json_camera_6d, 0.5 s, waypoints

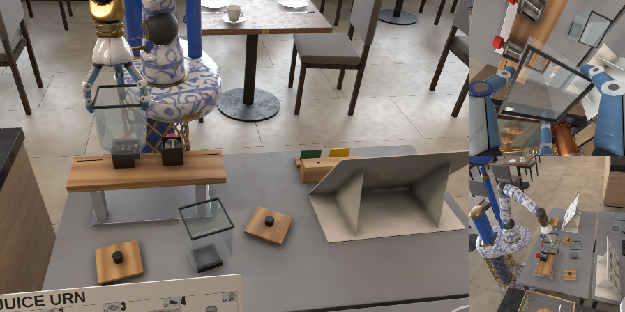R -269 -128 965, 1 91 42, 14 42 -90, 114, tips 0 -63 148, 58 32 147, -57 31 146. Base. Camera 891, 3 -79 -62
{"arm": {"position": [-0.269, -0.128, 0.965], "rotation": [0.990, -0.066, 0.122, 0.139, 0.416, -0.899], "gripper": 0.114, "thumb": [0.000, -0.063, 0.148], "index": [0.058, 0.032, 0.147], "middle": [-0.057, 0.031, 0.146]}, "base": [0.000, 0.000, 0.000]}

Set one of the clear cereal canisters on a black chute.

{"arm": {"position": [-0.299, -0.155, 1.025], "rotation": [0.991, -0.055, 0.120, 0.132, 0.431, -0.893], "gripper": 0.099, "thumb": [0.000, -0.048, 0.148], "index": [0.021, 0.020, 0.145], "middle": [-0.018, 0.018, 0.143]}, "base": [0.000, 0.000, 0.000]}
